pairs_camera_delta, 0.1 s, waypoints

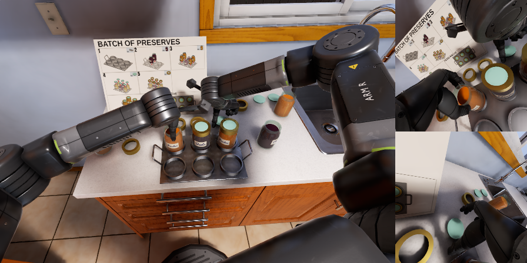R 99 -59 747, 0 65 76, 64 -58 49, 94, tips 15 -8 124, 24 101 126, 7 102 126, -10 40 66, -22 39 59. L -84 -5 615, 0 65 76, 17 75 -64, 49, tips 15 -14 124, 24 -79 125, 5 -79 125, -10 -42 56, -22 -42 51. Base. Head -20 50. Camera 566, 0 -64 -76

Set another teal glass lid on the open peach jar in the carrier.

R: position x=+1 y=+11 z=+11 rotation rx=+0.1 ry=+0.1 rz=+0.2 grip=-21 thumb thumb_x=+0 thumb_y=+12 thumb_z=+0 index index_x=+0 index_y=-10 index_z=+0 middle middle_x=+0 middle_y=-11 middle_z=+0 ring ring_x=+0 ring_y=+0 ring_z=+0 little little_x=+1 little_y=+1 little_z=-1 | L: position x=+0 y=+0 z=+1 rotation rx=+0.5 ry=+0.4 rz=-0.4 grip=+1 thumb thumb_x=+0 thumb_y=+1 thumb_z=+0 index index_x=+0 index_y=-1 index_z=+0 middle middle_x=+0 middle_y=-1 middle_z=+0 ring ring_x=+0 ring_y=+1 ring_z=+1 little little_x=+0 little_y=+0 little_z=+0 | base forward=+0 left=+0 turn_left=+0.0 | head pan=+0.3 tilt=+0.0
